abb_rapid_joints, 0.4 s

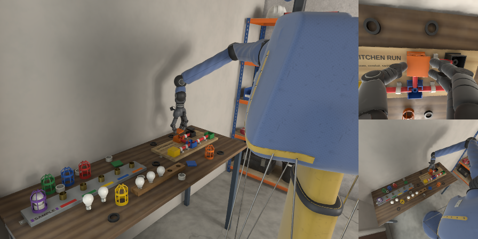R joints 93 74 -123 102 -62 -13 -126, 597 -646 112, 3 -12 -99, -46 -88 9, 53, tips 0 -38 177, 15 37 178, -15 37 178. Torso joints 911. Base. Camera 239 964 744, 21 -92 -32, -97 -23 5
MoveAbsJ [92.7,74.1,-122.5,102.5,-62.3,-12.7,-125.6], vmax, fine, tool0;
g_MoveTo 52.9;
Set_thumb [0.0,-38.3,176.5];
Set_index [15.2,37.0,177.9];
Set_middle [-15.2,37.2,177.7];
Set_torso [911.5];
Set_base [0.0,0.0,0.0];

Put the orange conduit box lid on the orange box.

MoveAbsJ [90.2,73.3,-122.8,101.3,-59.4,-13.5,-126.2], vmax, fine, tool0;
g_MoveTo 38.1;
Set_thumb [0.0,-30.2,175.1];
Set_index [15.2,30.7,176.9];
Set_middle [-15.2,30.9,176.7];
